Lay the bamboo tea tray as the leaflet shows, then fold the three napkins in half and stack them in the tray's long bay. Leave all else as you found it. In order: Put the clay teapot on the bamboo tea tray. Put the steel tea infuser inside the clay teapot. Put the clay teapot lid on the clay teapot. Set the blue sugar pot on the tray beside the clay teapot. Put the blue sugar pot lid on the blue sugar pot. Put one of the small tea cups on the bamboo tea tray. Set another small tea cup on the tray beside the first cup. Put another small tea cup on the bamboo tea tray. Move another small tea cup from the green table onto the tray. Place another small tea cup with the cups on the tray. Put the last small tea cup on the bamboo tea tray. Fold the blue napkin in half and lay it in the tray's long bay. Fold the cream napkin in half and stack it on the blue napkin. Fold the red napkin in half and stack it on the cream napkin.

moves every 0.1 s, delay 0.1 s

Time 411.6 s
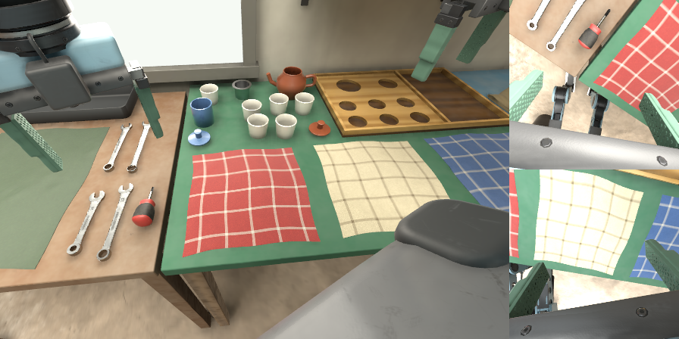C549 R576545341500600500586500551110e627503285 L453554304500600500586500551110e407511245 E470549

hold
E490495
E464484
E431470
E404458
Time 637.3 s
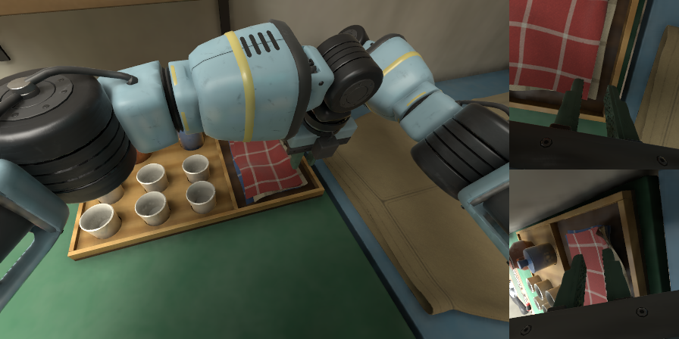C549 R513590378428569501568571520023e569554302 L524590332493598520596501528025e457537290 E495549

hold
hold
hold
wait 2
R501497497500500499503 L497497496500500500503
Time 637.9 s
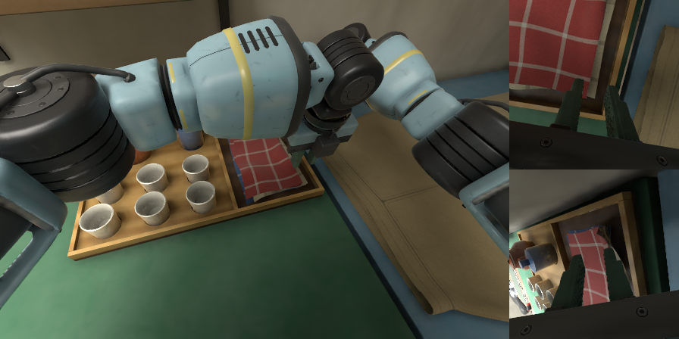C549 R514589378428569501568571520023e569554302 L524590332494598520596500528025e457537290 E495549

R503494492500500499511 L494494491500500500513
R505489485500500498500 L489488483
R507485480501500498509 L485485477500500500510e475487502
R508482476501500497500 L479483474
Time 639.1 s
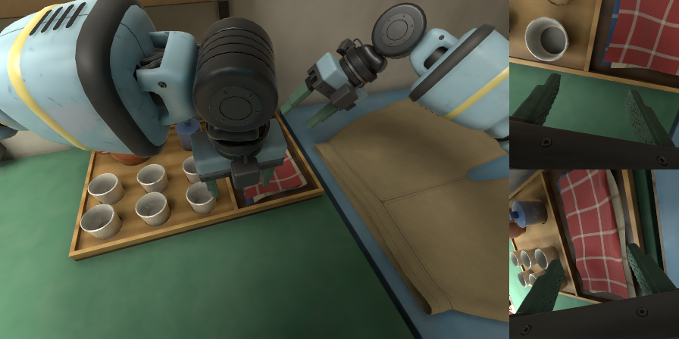C549 R525578349441580507579557523081e607556290 L489581307495598518596499528082e416531288 E495549

R512495473502500495507 L455500482498500500506
R511495474502500495500 L455500483
R510495475501500495504 L455500484499500501504e456499477
R509497477501500495500 L455501485499500501500
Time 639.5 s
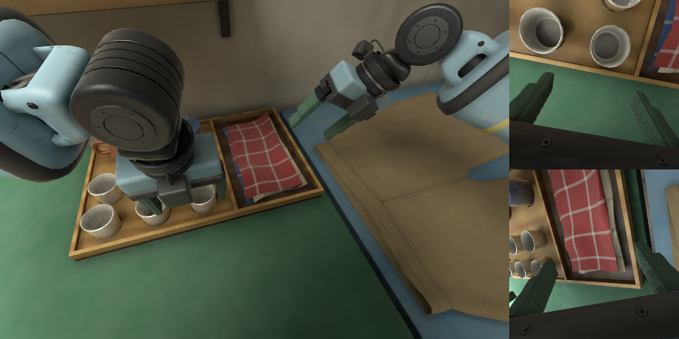C549 R529576339446583510583551524092e613555286 L472581300496598517596499528092e401533282 E495549

R509498478501499494500 L455501486499500500503
R508499479500499495500 L454501486
R507498480500500495505 L453500486499500500503
R507499480500500495500 L455501486
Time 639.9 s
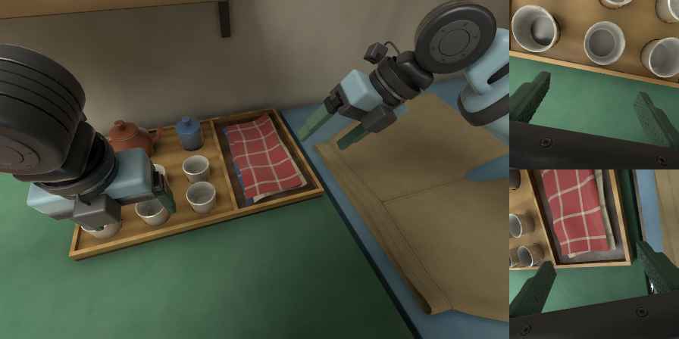C549 R533575329452587511586544525097e619553283 L452581294496599517596499528098e383534269 E495549

R508498480501499495503 L455501486
R508498480501499495500 L455501487499500500500
R507498480500500495503 L454500487499500500506
R507499480500500495500 L454500487
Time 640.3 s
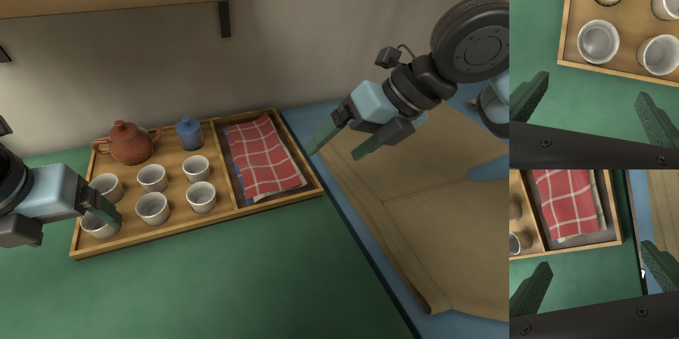C549 R537575320460591512590536526103e623551279 L430581287496599515596499527104e364538245 E495549

R507499480501499495503 L454501487499499501500
R508498480501499495500 L454501486
R507498480500500495503 L455501487499500500505
R507498480500500495500 L456501487
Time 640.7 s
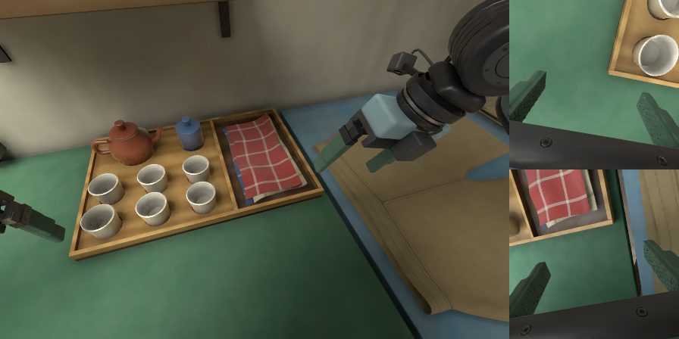C549 R540574311467593513592529527109e625549277 L411582281496599514596500528109e357540222 E495549

R507499482500500496500e506492495 L459501488
R505499487500500497500 L470500491
R503499491500499498500 L481499495
L491500498
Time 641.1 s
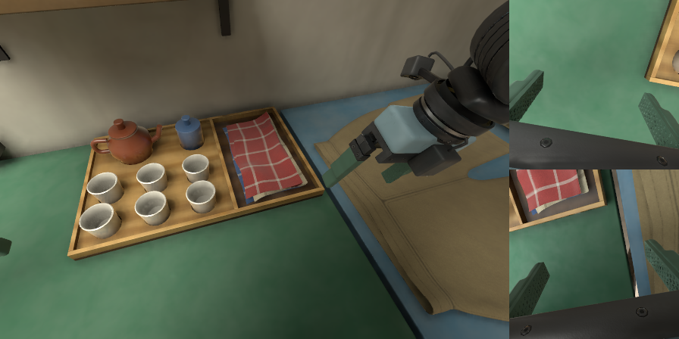C549 R542572305471595513593525527109e627546275 L397581277496599514596500528109e356540207 E495549

R501501499500500499500 L497501499
L500500500
R500500500500500500500
hold
hold
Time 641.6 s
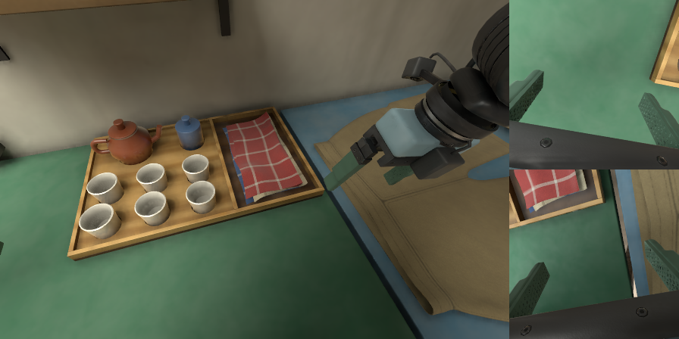C549 R542572305472595513593524527109e627546275 L397581276496599514596500528109e356540207 E495549

B496499500
B484498500
B469495500
B456493500
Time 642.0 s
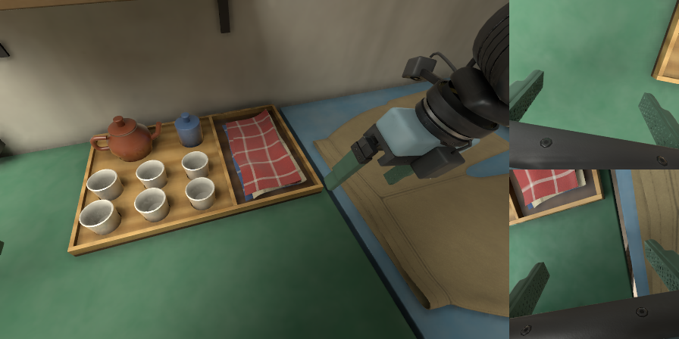C549 R542573304472595513593524527109e627546276 L397581276496599513596500528109e356540207 E495549

B449492500
B449492500
B457493500
B472496500
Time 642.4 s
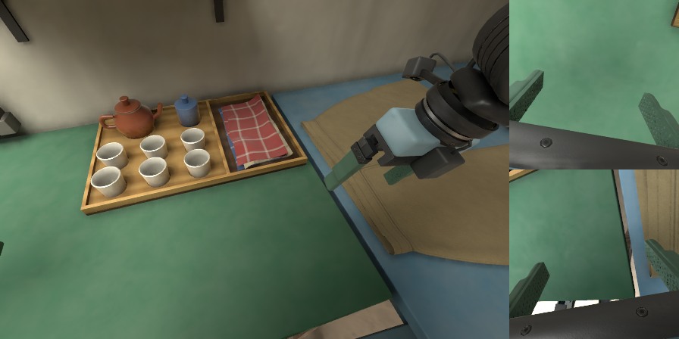C549 R542572305471595514593524527109e627546276 L397581277496599514596500528109e356541207 E495549

B488498500
hold
hold
hold
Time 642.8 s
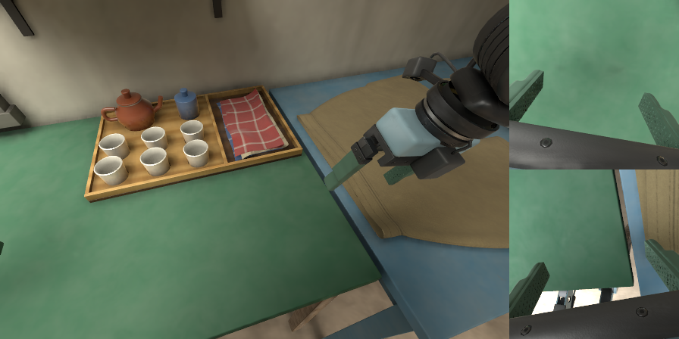C549 R542573304472595513593524527109e627546275 L397581276496599514596500528109e356540206 E495549

hold
hold
hold
hold
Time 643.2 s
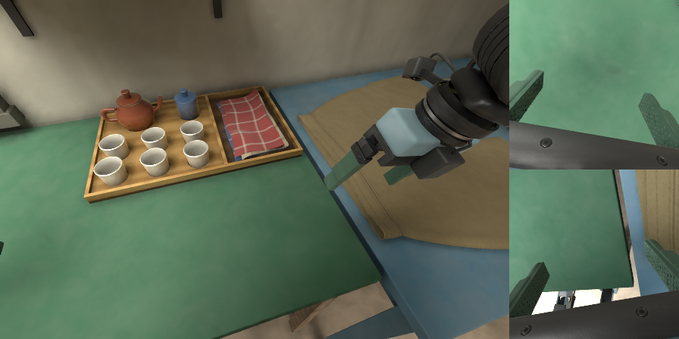C549 R542573305472595513593524527109e627546275 L397581276496599514596500528109e356540207 E495549

hold
hold
hold
hold
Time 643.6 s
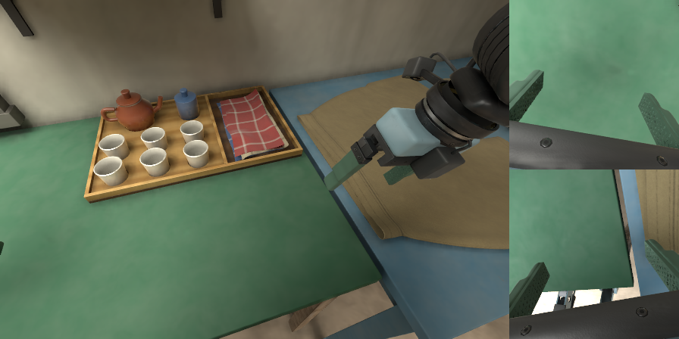C549 R542573305472595513593524527109e627546275 L397581276496599514596500528109e356540207 E495549

hold
hold
hold
hold
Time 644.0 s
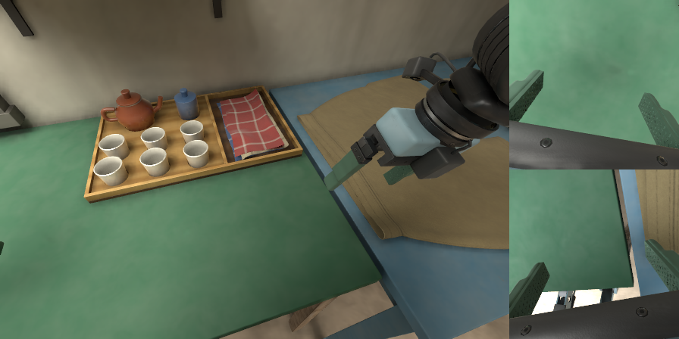C549 R542573305472595513593524527109e627546275 L397581276496599514596500528109e356540207 E495549

done
